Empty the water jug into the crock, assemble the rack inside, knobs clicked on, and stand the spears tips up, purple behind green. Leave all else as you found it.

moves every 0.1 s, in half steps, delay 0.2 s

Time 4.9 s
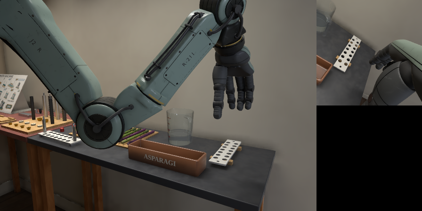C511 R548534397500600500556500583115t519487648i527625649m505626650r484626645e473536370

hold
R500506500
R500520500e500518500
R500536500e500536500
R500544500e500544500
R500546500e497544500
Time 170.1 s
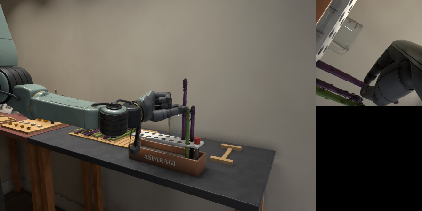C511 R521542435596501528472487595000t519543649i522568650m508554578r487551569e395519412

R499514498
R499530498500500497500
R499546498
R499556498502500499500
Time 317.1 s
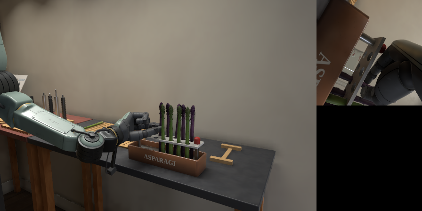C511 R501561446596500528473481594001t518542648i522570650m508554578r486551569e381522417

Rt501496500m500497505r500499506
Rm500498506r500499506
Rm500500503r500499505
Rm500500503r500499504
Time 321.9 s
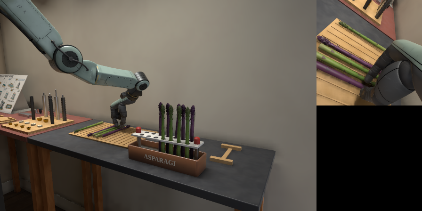C511 R451583529496600502421496561003t519540649i521573651m508552590r487549580e418500461

R496508501
R498504501
R505502496
R506502495
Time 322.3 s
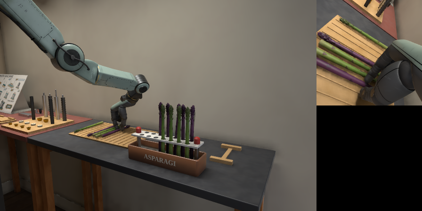C511 R451585530497600502421496561003t519540649i521572650m508552590r487549580e419500462

R502500499
R497502502
R497508502
hold
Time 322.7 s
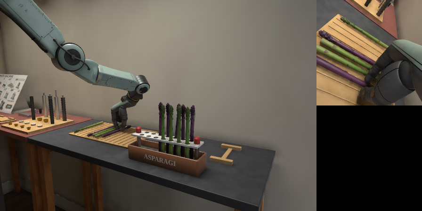C511 R452585529497600502421496561003t519540649i521572650m508552590r487549580e419499462

hold
Rt499502500i500497500
Rt499506500i500494500
R497506500
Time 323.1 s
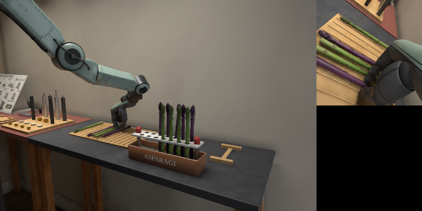C511 R452586530497600502421496561003t520540649i521572650m508552590r487549580e419499462

Rt499507499i500498499
Rt500503499i501496499
Rt500506498i501492498m500500498r500500499
Rt501507497i502489497m500499496r500500496
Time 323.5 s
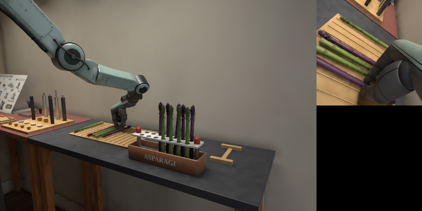C511 R452585530497600502421497561000t520544649i521570651m508552590r487549580e419499462

R499502498
R499498498m500500496r500500496
R502492496m500500496r500500497
R506488495m500500496r500500497
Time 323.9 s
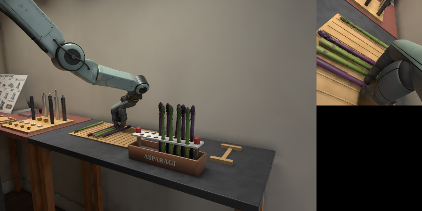C511 R451586530497600502421496561000t520544649i522569651m508552586r487549576e419499462

R511492492m500500496r500501497
R516500491
R511510494m500501497r500501497
R504514499t500506499i500494499r500501498
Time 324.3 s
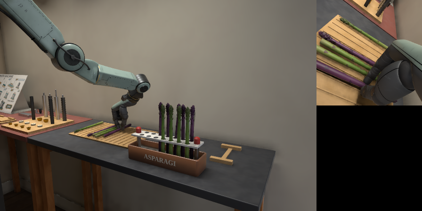C511 R453584528497600502421496561000t520544648i522567650m508552581r487549572e420499461

R500510500t500502500i500498500m500500501r500500501
Rt500499500i500501500
hold
Ri500501499
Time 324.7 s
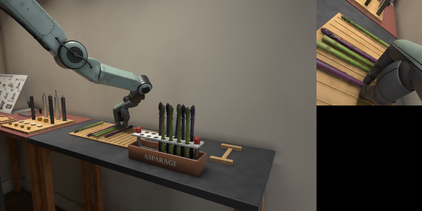C511 R454585528497600503421496561000t519543649i522568651m508552580r487550571e422497462

Rt500499500
Rt500499500
Rt500501500i500498499m499500509r500499508
Rt501505499i501494498m500500507r500499506
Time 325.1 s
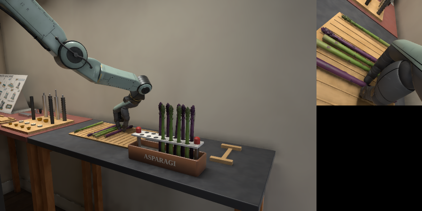C511 R454586528497600502421496561000t519542648i522570650m508552581r487550572e422497462

Rt501506498i501493498m500501501r500500501
Rm500500496r500500496
hold
Rt501506499m500500496r500500497
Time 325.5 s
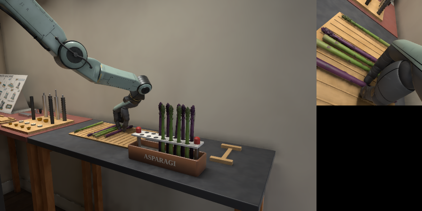C511 R455586528497600502421496561000t519543648i522568650m508553586r487549576e422497462

Rm500500496r500501497
hold
R497500500m500501497r500501497
R497494500
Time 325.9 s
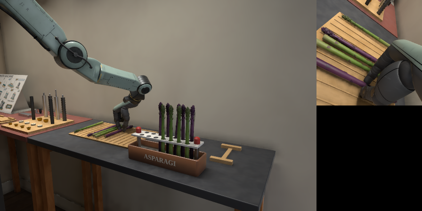C511 R454586528497600502421496561000t519543648i522568650m508553581r487549572e422497462

R498484501
R500476500
R500474500
R500476500
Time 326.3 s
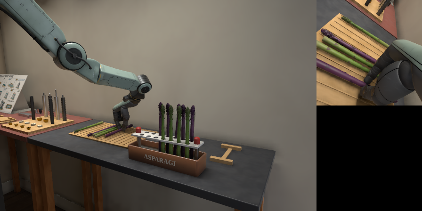C511 R454583528497600502421496561000t519543648i522568650m508554578r487550569e420499461

R500484500
hold
R500500500
hold
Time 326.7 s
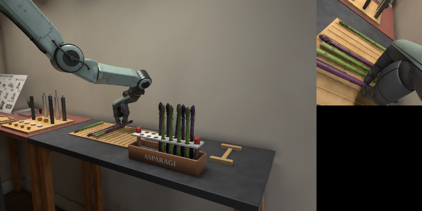C511 R454579528497600502421496561000t519543648i522568650m508554578r487550569e419500460

R500498500
R503488498502502496500
R506478495507504492500
R512470486512506489500
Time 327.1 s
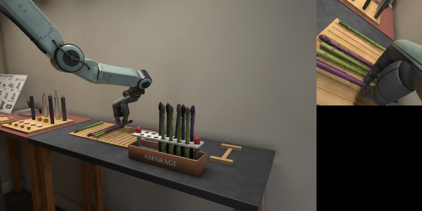C511 R455578528498600503421497562000t519543648i522568650m508554578r487550569e418501459

R517464480514506485500
R524462472516508481500
R531458464519510478500
R536456458522510476500
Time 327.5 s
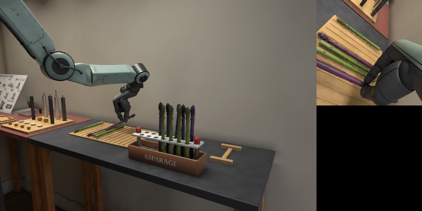C511 R459570524510599513424499566000t519543648i522568650m508554578r487550569e411509450

R537456452522512473500
R538456447522512473500
R540456443522512473500
R540456443521514472500
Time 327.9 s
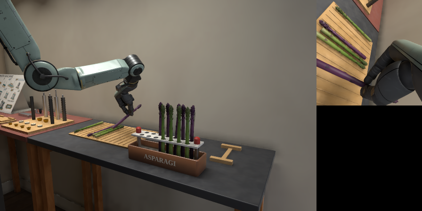C511 R468560514530591528430501572000t519543648i522568650m508554578r487550569e401516438

R537458440520514473500
R536458438520514473500
R535458436521514472500
R532460436521514472500
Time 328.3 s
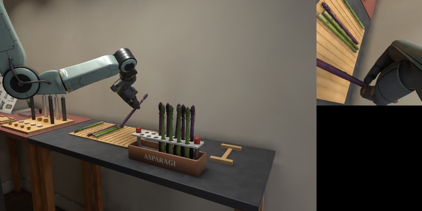C511 R477550502551578537439502579000t520543648i522568650m508554578r487550569e392520428

R531460434521514472500
R530462433521516472500
R527466432521516472500
R525468429521516472500
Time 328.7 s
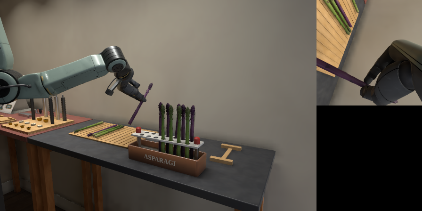C511 R485540488569559542448500585000t520543648i522568650m508554578r487550569e382522422

R523472428521516472500
R522480426520516473500
R521488424518516471500
R518498424518518471500
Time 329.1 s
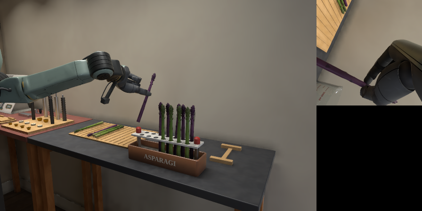C511 R490533472583536541457496590000t520543648i522568650m508554578r487550569e373523420

R514508425520518473500
R509516436518516474500
R507524450515514476500
R506524465511512482500
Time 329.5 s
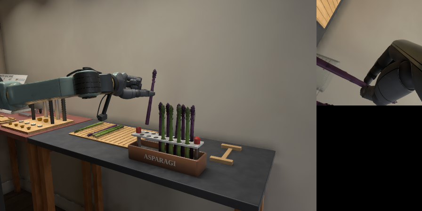C511 R493532455593512535466490594000t520543648i522568650m508554578r487550569e367523420

R504520479506510488500
R502514489504506495500
hold
hold
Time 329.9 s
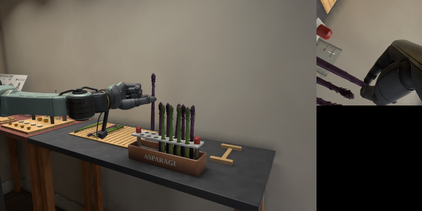C511 R495536450596501529472487595000t520543648i522568650m508554578r487550569e366523420

hold
R503502500
R506502501
R504508499
R502512499
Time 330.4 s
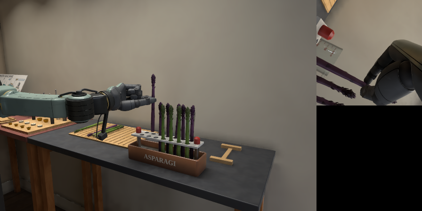C511 R495536450596501528472487595000t520543648i522568650m508554578r487550569e366523420

R500514500
R500514500
Rt501507498i501495499r500501500
hold
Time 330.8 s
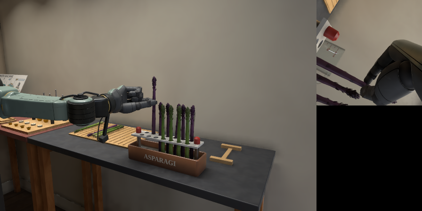C511 R495539449596501529472487595000t520543648i522568650m508554578r487550569e367523420

hold
hold
R500514500500500497500
R498530501
